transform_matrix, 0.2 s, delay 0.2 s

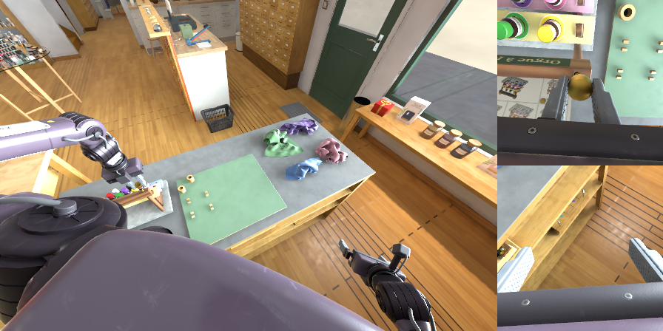R 369 -259 233, 64 0 -77, 1 -100 0, 110. L 249 569 271, 1 -1 -100, 74 -67 1, 26. Base. Camera 119 34 835, 56 25 -79, 41 -91 0
right matrix: 0.766 0.006 0.643 0.369 0.007 -1.000 0.000 -0.259 0.643 0.005 -0.766 0.233; gripper: 0.110
left matrix: 0.669 0.743 0.006 0.249 0.743 -0.669 -0.009 0.569 -0.003 0.010 -1.000 0.271; gripper: 0.026
base: 0.000 0.000 0.000

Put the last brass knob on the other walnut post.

right matrix: 0.766 0.006 0.643 0.369 0.007 -1.000 0.001 -0.259 0.643 0.004 -0.766 0.233
left matrix: 0.654 0.757 0.005 0.246 0.757 -0.654 -0.009 0.571 -0.004 0.009 -1.000 0.271; gripper: 0.001
